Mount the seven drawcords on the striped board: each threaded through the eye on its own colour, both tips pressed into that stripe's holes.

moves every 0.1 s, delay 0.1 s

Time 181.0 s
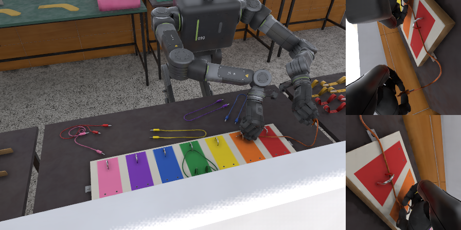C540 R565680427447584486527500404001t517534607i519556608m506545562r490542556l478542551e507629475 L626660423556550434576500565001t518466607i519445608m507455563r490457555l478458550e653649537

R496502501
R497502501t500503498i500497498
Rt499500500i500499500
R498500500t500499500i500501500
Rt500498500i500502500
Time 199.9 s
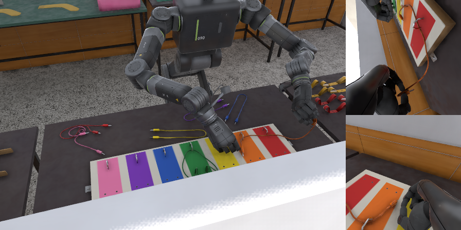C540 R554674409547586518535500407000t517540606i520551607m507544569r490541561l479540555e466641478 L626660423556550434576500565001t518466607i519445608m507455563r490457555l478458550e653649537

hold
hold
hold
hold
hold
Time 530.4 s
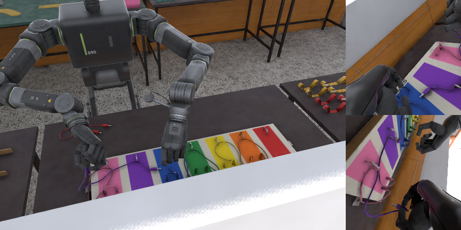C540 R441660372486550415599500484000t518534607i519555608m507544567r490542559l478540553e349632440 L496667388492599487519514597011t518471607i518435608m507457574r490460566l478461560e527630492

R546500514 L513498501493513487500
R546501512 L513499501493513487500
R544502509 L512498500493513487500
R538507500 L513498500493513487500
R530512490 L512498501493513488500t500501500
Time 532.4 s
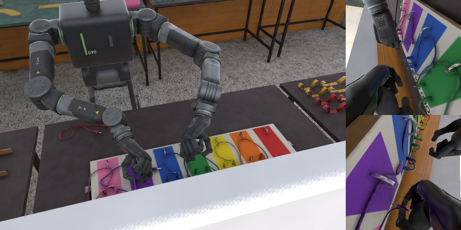C540 R471673369485550414599500483000t518534607i519555609m507544566r490542559l479540553e382639443 L522665386533570437589500546013t518473607i517433608m507457574r490460566l478461560e535633503

hold
L498498501
Le500497499
hold
R498498500e501496499
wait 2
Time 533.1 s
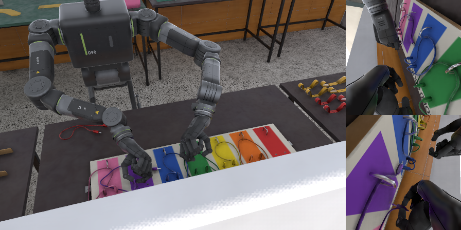C540 R471673369485550414599500483000t518534607i519555609m507544566r490542559l479540553e382639443 L522665386533570437589500546014t518473607i517433608m507457574r490460566l478461560e535632503

R498499501
hold
R499499502
R500501503501500501500
R502502505502500502500
R501503504502500502500
R500503502
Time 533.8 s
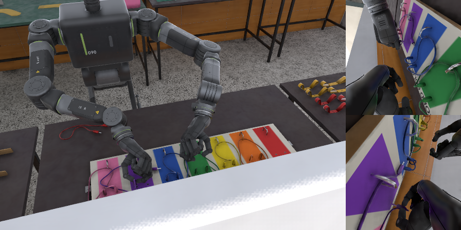C540 R471674370485551415599502483000t518534607i519555609m507544566r490542559l479540553e383638443 L522665386533570437589500546014t518473607i517433608m507457574r490460566l478461560e535632503

R499504501
R499504501
R499503501
Rm500500501
Ri501495497
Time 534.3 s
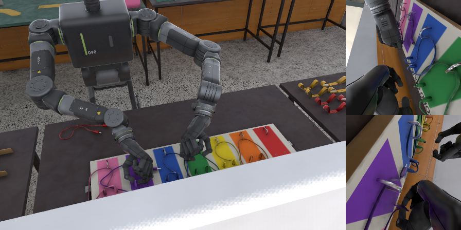C540 R472676370484551415599503483000t518534607i519555609m507544566r490542559l479540553e383639443 L522665386533570437589500546014t518473607i517433608m507457574r490460566l478461560e535632502

Rt501505498m500500499r500500499l500501499
Rt501506497i501494496m500501498r500501498
R498501501t501511494i502490493m500500499r500500499
R498503501501500500500t503518490i504484489
R497505501502500500500t503522486i505480485m500500499r500500499
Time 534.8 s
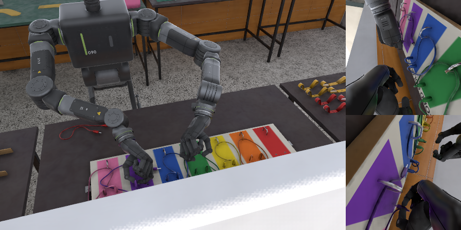C540 R472677371484551416599503483000t518534607i519555608m507544565r490542558l478541552e383639443 L522665386533570437589500546014t518473607i517433608m507457574r490460566l478461560e535632502

R497506501503500499500l500500499
R496507501503500499500m500501498
R496509501503500500500r500501499
R496509501
R496507501502500500500
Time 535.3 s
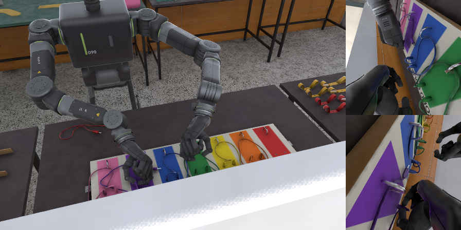C540 R471678371485555417599502484000t517535607i519556609m507545563r490543557l478541551e383639444 L522665386533570437589500547014t518473607i517433608m507457574r490460566l478461560e535632502

hold
hold
R497503501
R498500501500500500500t503517490i504483489
Rt501506497i501494497
R498500501t500499500i500501500
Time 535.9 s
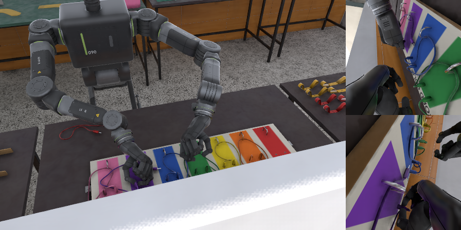C540 R471678371486555418599502484000t517535607i518555609m507545563r490543556l478541551e383639443 L522666386533571437589500546014t518473607i517433608m507457574r490460566l478461560e535632502

hold
Rt500497500i500502500
Rt500497500i500503500
Rt500494500i499508499m500499502r500499501l500499501
Rt500495500i499509499m500499505r500500503l501499504
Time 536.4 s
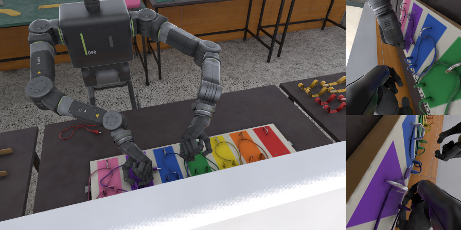C540 R471679371486555418599502484004t517533607i518558609m507545563r490543556l478541551e382639443 L522665386533570437589500546014t518473607i517433608m507457574r490460566l478461560e535632502

Rt500497500i499506499m500498507r500498506l500499503
Ri500502500m500499507r500499503l501498503
R500497503m499500506r500500502l501499504
R501491511501500500500i500499500r500500502l501499504
R502483520503500499500l500501503
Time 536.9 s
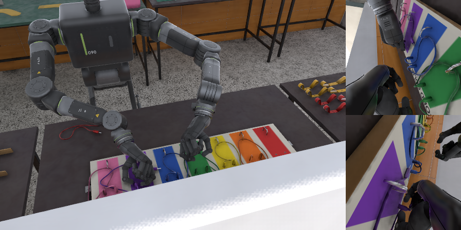C540 R471679371486555418599502484011t517529607i518566608m507543572r490541561l479539556e382639443 L522665386533570437589500546014t518473607i517433608m507457574r490460566l478461560e535632503

R502475521509501497500m500500501r500500502l500500502
R502471516514503495500r500500502
R501476510516506493500
R502485508515509490500 L499499501
R501494506514511489500r500499501e505497501
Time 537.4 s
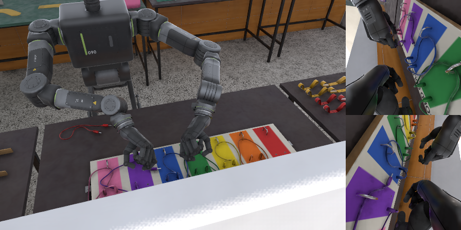C540 R473669379487569429598499481011t517528607i517565608m506543574r490541565l479539559e381634442 L522665386533570437589500546014t518473607i517433608m507457574r490460566l478461560e535632503

R501497504513511488500
R500498503511512488500r500499501
R500499504511513488500i500501500
R500500504511512488500
R500500504511512488500
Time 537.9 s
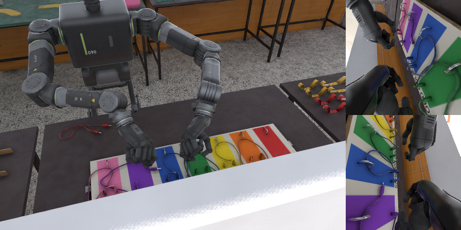C540 R474668382490585448591487460011t517528607i517566608m506543574r490540566l479539560e382635442 L522665386533570437589500546014t518473607i517433608m507457574r490460566l478461560e535632503

R500500503511512488500
R500500503511513488500t500499500
R500501503511513488500
R500500504510513488500
R500500504510513488500
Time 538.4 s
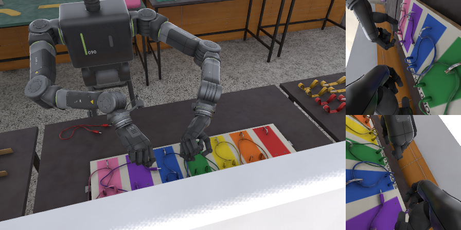C540 R475669384501595470574479436012t517528607i517566608m506543574r490540566l479539560e383639444 L522665386533570437589500546014t518473607i517433608m507457574r490460566l478461560e535632503

R500500504510512488500
R500500503511512488500
R500501503511512488500
R500501504511512488500
R501500504511512488500
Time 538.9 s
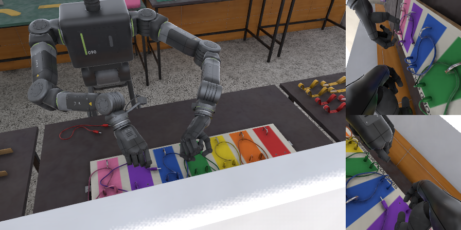C540 R476670386514598485556480420012t517528607i517566608m506543574r490540566l479539560e384642445 L522665386533570437589500546014t518473607i517433608m507457574r490460566l478461560e535632503

R500500504511513488500e501505502
R500500504511513488500
R500501504511512489500
R501502504511512489500t500499500i500501500
R501501504511512488500
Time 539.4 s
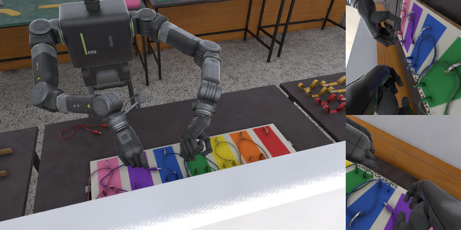C540 R477671388532595499533488407012t517528607i517566608m506543574r490540566l479539560e383646446 L522665386533570437589500546014t518473607i517433608m507457574r490460566l478461560e535632503

R500503504510512488500
R500506503508510491500
R500509503506507493500
R499507502503504496500
hold
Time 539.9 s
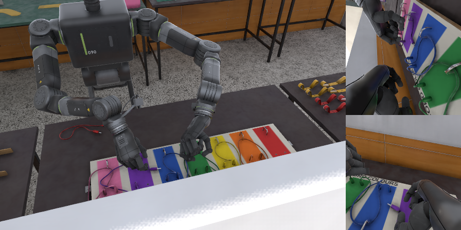C540 R479673390548587507515499401014t517527607i517567608m506543574r490540566l479539560e384652449 L522665386533570437589500546014t518473607i517433608m507457574r490460566l478461560e535632503

hold
hold
R506504499500503500500t500502500i500498500
R512508497500505500500t500503499i500497499e515492500
R513511497500505500500t500502500i500498500e514491500
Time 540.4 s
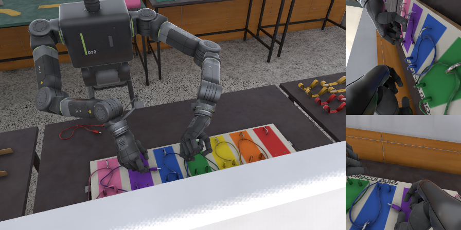C540 R480676390550587506511500401012t517528607i518566608m506543574r490540566l479539560e384652449 L522665386533570437589500546014t518473607i517433608m507457574r490460566l478461560e535632503

R508511497500504500500t500501499i500498499e510493499
R503512499t500503499i500497499m500500498r500500498l500500498e505497500
R501510501t500499500i500499500m500500501r500500501l501500500e502498500
R499506501t500501500i500497500m500500499r500500499
Rt500499501i500500501m500500501r500500501l500500501
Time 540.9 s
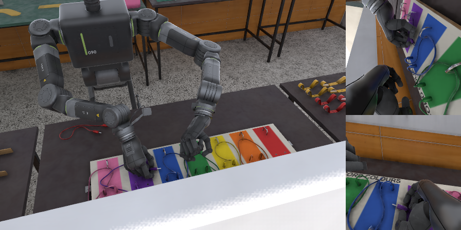C540 R484682389550587504506500400009t517530606i518564607m506543573r490540565l479539559e388650449 L522665386533570437589500546014t518473607i517433608m507457574r490460566l478461560e535632503

hold
Rt500502500i500498500
Rt500505500i500495500
hold
Ri501495500
Rt500502500i501495500
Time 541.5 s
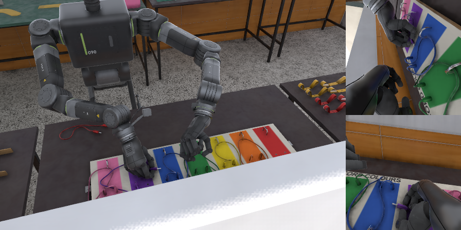C540 R484682389550587504506500400003t517534606i518560608m506543574r490540566l478539560e388650449 L522665386533570437589500546014t518473607i517433608m507457574r490460566l478461560e535632503

Ri501495500
Rt500498499i500499499
Rt500501498i500498497m500500499r500500499l500500499
Rt501504497i501496496m500500497r500500497l501500497
Rt501505498
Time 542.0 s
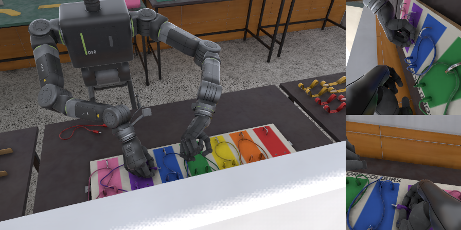C540 R484682389550587504506500400001t517534606i519556607m506543573r490540565l478539559e388650449 L522665386533570437589500546014t518473607i517433608m507457574r490460566l478461560e535632503

Rt501505498i501495498m500500497r500500497l501501497
Rm500500497r500500497l501501497
Rm500500497
Rt501506498i501494498m500500497r500500497l500500498
Rm500500497r500500497l500500498
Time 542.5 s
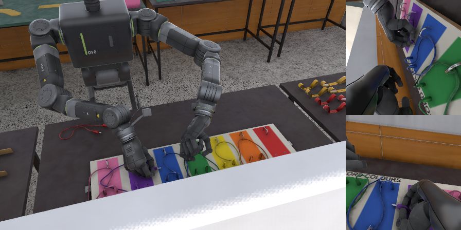C540 R484682389550587504506500400000t518535605i519556607m506543569r490540561l479540555e388650449 L522665386533570437589500546014t518473607i517433608m507457574r490460566l478461560e535632503

hold
Rm500500497r500501498l500501498
hold
hold
R498497500m500501499r499501499l500501499e500496497
R498496500e498493496
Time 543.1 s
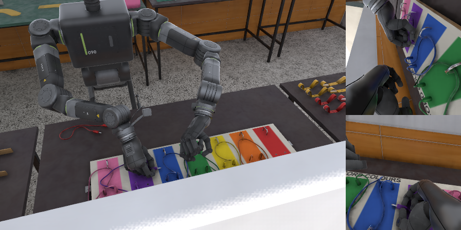C540 R484682389550587504506500400000t518535606i519555608m506543564r491541557l479541552e388650449 L522665386533570437589500546014t518473607i517433608m507457574r490460566l478461560e535632503

R498495500e498492496
R499493501499500500500m500501499r500501499e499493497
R498491501
R498488501498499502500
R499487500495496505500
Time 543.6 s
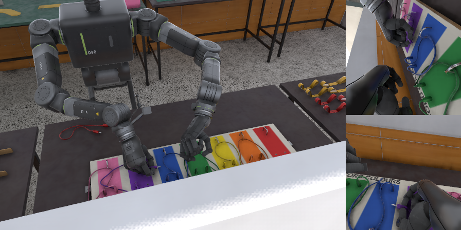C540 R483680388550587503506500400000t518535606i519555608m506545563r490542556l478542551e387647448 L522665386533570437589500546014t518473607i517433608m507457574r490460566l478461560e535632503

R500486501492493509500
R500487501490490511500
R499487500489490513500
R499489498489490513500
R500489497489490513500e506483497
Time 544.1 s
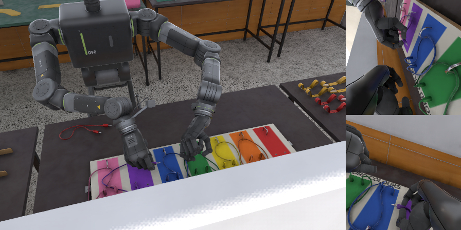C540 R483674388536593496519488403000t518535606i519555608m506545562r490542556l478542551e388642446 L522665386533570437589500546014t518473607i517433608m507457574r490460566l478461560e535632503

R501491496489489512500e505479496
R501491495489489512500e506477496
R501492494489489512500e507477497
R501493494489490513500e509478498
R501494493489490513500e510482500
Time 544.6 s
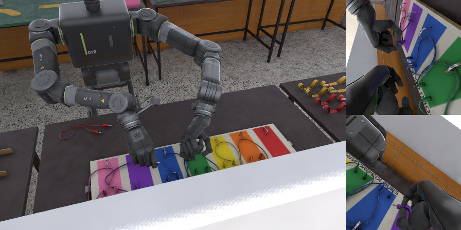C540 R483671385517597482541476412000t518535606i519555608m506545562r490542556l478542551e390632444 L522665386533570437589500546014t518473607i517433608m507457574r490460566l478461560e535632503

R501494492489490513500e511487502
R501494492489490512500
R502494493489489512500
R501494493489489512500
R501494493489489513500
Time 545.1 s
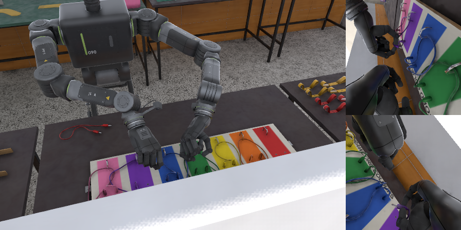C540 R484668379500593463563472428000t518535606i519555608m506545562r490542556l478542551e395625445 L522665386533570437589500546014t518473607i517433608m507457574r490460566l478461560e535632503

R501495493489490513500
R501495494488490512500
R500496493488490512500
R499498495489489512500
R498499495489489513500
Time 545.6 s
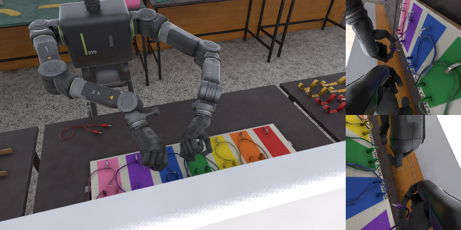C540 R485666375488582444581475447000t518535606i519555608m506545562r490542556l478542551e398623446 L522665386533570437589500546014t518473607i517433608m507457574r490460566l478461560e535632503

R496500497489490512500
R495502498489490512500e497506499
R494505499489490512500i500493496r500501500e495509498
R492508500489489513500e492512498
R491508500489489513500e490513497
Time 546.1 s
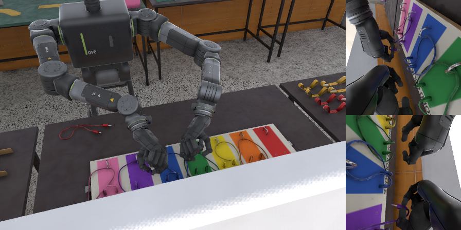C540 R483667372484566427593486467000t518535606i519555608m506545562r490543556l478542551e395626445 L522665386533570437589500546014t518473607i517433608m507457574r490460566l478461560e535632503

R490508502489490512500t500505498i501495497e489515497
R491510502491492511500t500503499i501496498m500500501l500500501e491514499
R493512501493493508500m500499503r500499502
R495511501496496505500l501499502
R497506501498498502500m500499503r500499502
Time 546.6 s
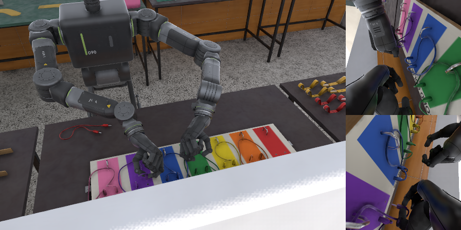C540 R480671372485552416598499482000t518535606i519555608m506545563r490543557l478542552e391631444 L522665386533570437589500546014t518473607i517433608m507457574r490460566l478461560e535632503

hold
hold
hold
R501500501500500497500
R502502502500500496500t500504498m500501499
R502504502500500496500
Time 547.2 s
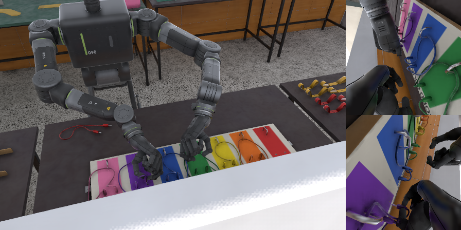C540 R480673372486550414599499484000t518535606i519555608m506544566r490542559l479541553e390632444 L522665386533570437589500546014t518473607i517433608m507457574r490460566l478461560e535632503

R500504501r500500499
R499504501
R499503501i501495498m500500499l500501499
hold
Rr499501499
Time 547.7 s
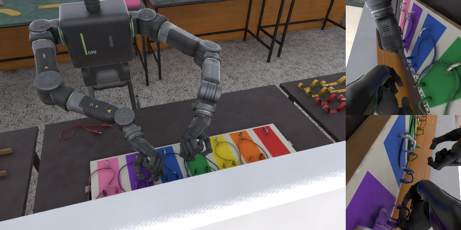C540 R480676372488550415599496484000t517535606i519555608m506545565r490542558l479541553e390634445 L522665386533570437589500546014t518473607i517433608m507457574r490460566l478461560e535632503

R498500501
hold
Rt501505498i500495497
Rm500500499r500500499l500500499
R498500500501500500500t502511495i502490494m501500500r501500500l500499500
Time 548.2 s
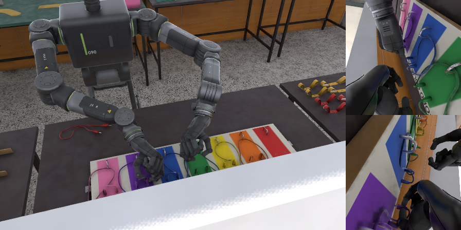C540 R480676372488551415599496484000t517535606i519555608m506545564r490543557l478542552e390635445 L522665386533570437589500546014t518473607i517433608m507457574r490460566l478461560e535632503

R498503500t503518490i504484489m500500501
R498505500502500500500t503521487i504480485m500500501
R497506501503500500500m500500499r499500499l500501500
R497507501503500499500t504521486i504479484l500501499
R497508500502500499500r499501499
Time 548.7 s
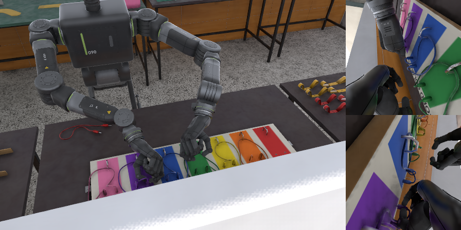C540 R480677372488553416599496484000t516536606i519555609m507545565r490543557l478541552e390635445 L522665386533570437589500546014t518473607i517433608m507457574r490460566l478461560e535632503

R497508501502500500500
hold
hold
R498502501
R499500501t504516491i504483489
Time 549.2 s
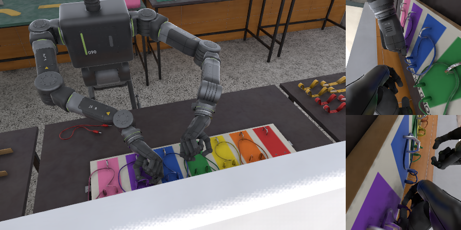C540 R480679372489555417599496484000t516536606i519556609m507545563r489543556l478542551e390635445 L522665386533570437589500547014t518473607i517433608m507457574r490460566l478461560e535632502

R499499501500500500500t501506498i501494497
Rt500499500i500501500
hold
Rt500498500i500502500
Rt500497500i500503500
Rt500494500i499507499m500500502r500499501l500499501
Rt501493500i499509499m500499505r500500503l500500503
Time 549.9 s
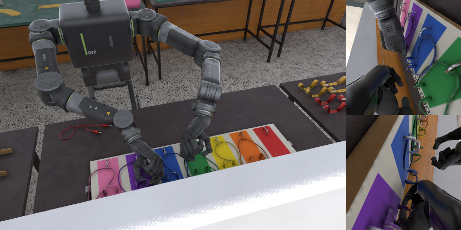C540 R480679373488555417599496484003t516534606i518558609m507545563r489543556l478542551e390635445 L522665386533570437589500546014t518473607i517433608m507457574r490460566l478461560e535632503

Rt501496500i499506499m500498507r500499504l501499503
Rt501499501i500502500m499499507r500499503l501498506
R499497503t501501500m499500505r501497504
R501491511m500501504r500498504l500500503
R502482520500500499500r500499505l501500502
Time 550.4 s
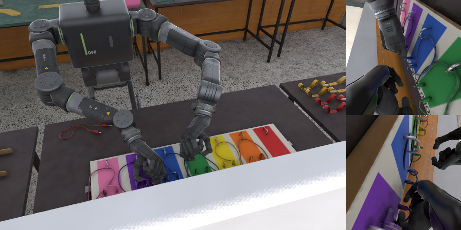C540 R480679373488555417599496484011t517528607i518566608m506543572r490541561l478539557e390635445 L522665386533570437589500546014t518473607i517433608m507457574r490460566l478461560e535632503

R500468523500501498500r500500502e490485493
R495458520502503497500r500500502
R487464518505507493500l500500501
R479478518507511489500
R476491516508512487500
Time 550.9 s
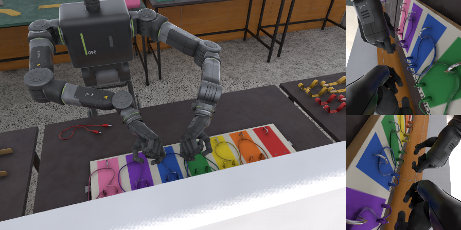C540 R478664383488559420597490477011t518529606i518565608m507544574r490540566l479539559e381630441 L522665386533570437589500546014t518473607i517433608m507457574r490460566l478461560e535632503

R476496515509513487500 L497499502500499500500
R476499514509513487500 L493498508501495501500
R477499514508513486500 L487497516501490501500
R477499513508513486500e483510500 L480495524501486502500
R478499513509513487500 L475496529502483503500
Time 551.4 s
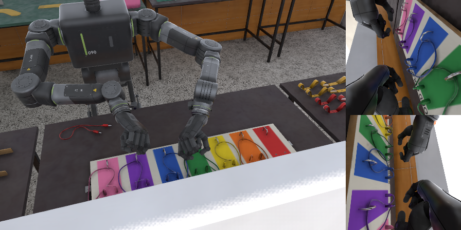C540 R467663390487572432587475457011t518529606i518565608m507544574r490540566l478539560e373634440 L520665389536571440585500552014t518473607i517433608m507457574r490460566l478461560e537631505

R479499513509513487500 L474496530502482504500
R479500513509512487500t500499500 L475496529502481504500
R479500512508512487500 L476496528502481504500
R479499512508513487500 L476495528503480503500
R479499512509513487500i500501500 L476495529503480503500
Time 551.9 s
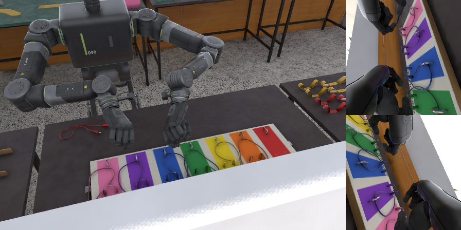C540 R456664397493585447565464433012t518528606i518565608m507544574r490540566l478539560e363641441 L507664405549576457563503578014t518473607i517433608m507457574r490460566l478461560e539632510

R480499512509513486500 L476495529502481503500
R480499512508513486500 L476496529502481504500e492502488
R480499512508512487500 L475496528502481503500
R479499512508512487500e486509505 L475496528503481503500
R480500513509512487500 L475496529503481503500
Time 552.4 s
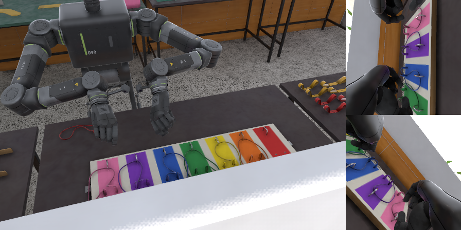C540 R446664403504592461540463416012t518528606i518566608m507544574r490540566l478539560e356648444 L496662420555580477534503594014t518473607i517433608m507457574r490460566l478461560e535634504

R480500513509513487500 L476496529503481503500
R480500513509513487500 L477496527503483503500
R479499513508513487500 L481497522503486502500
R479499513508512486500 L486497516502490502500
R479500513509512486500 L492498509502494501500
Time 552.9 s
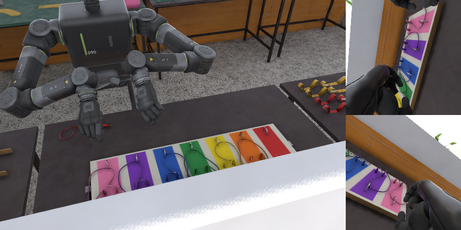C540 R438664409517595472515470406012t518528606i518566608m507544574r490540566l478539560e351653447 L486661432555583494508502600014t518473607i517433608m507457574r490460566l478461560e529636496

R479500514509512487500 L497499504
R479500514509512487500e485510510
R478500514508512487500
R477501515508513487500
R478505516508512487500t500499500i500501499 L499499501
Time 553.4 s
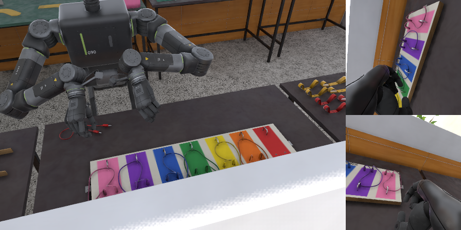C540 R427664416535592481488484402012t518528606i518566608m507544574r490540566l478539560e342659452 L484661435554584499503500600014t518473607i517433608m507457574r490460566l478461560e527636494

R479517514508511489500
R482529512507509491500
R489535507504506494500e480516523
R496533503e486511517
R500521501
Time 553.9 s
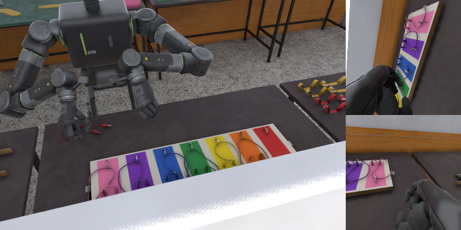C540 R419674422548586485470500405014t518527606i518567607m507544574r490540566l478539560e333668463 L484661435554584499503500600014t518473607i517433608m507457574r490460566l478461560e527636494

hold
hold
hold
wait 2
R501499501
hold
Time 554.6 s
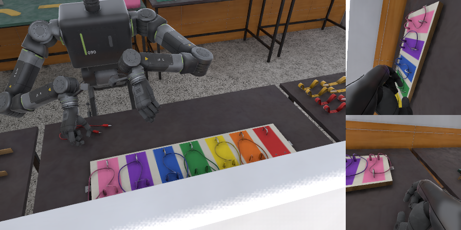C540 R419680422548586485470500405014t518527606i518567607m507544574r490540566l478539560e331670465 L484661435554584499503500600014t518473607i517433608m507457574r490460566l478461560e527636494

hold
hold
B496501500
B483503501
R500498502 B468506501
B458509501
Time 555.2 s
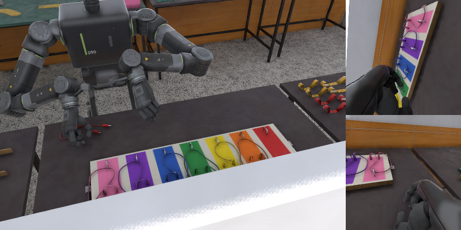C540 R419681425548586486470501405014t518527606i518567607m507544574r490540566l478539560e331670471 L484662438554584500502499600014t518473607i517433608m507457574r490460566l478461560e526636501

B456509501
B464507501
B481504501
hold
hold
